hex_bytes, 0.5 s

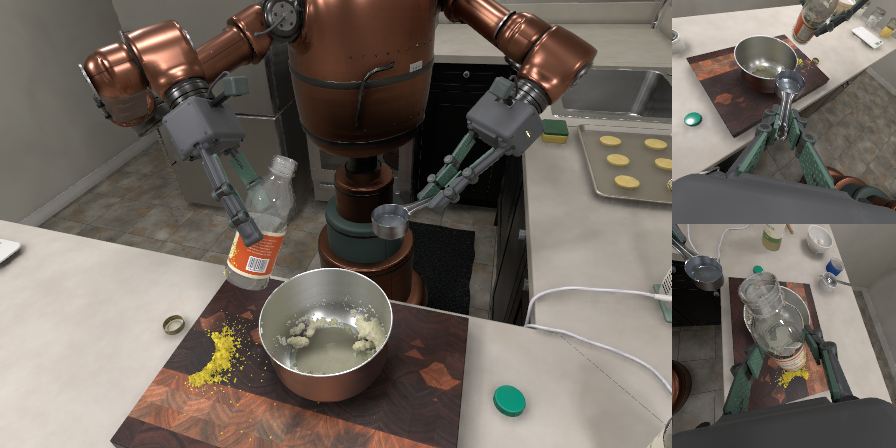R -130 345 448, 43 75 -51, -23 -45 -86, 64. L 134 380 540, -70 64 -31, -41 0 91, 16. Camera 595, -4 62 78, 100 7 0

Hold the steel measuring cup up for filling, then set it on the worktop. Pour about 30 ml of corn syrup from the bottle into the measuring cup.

58396172566780EBEF9496F95BD8C091980370BFF3
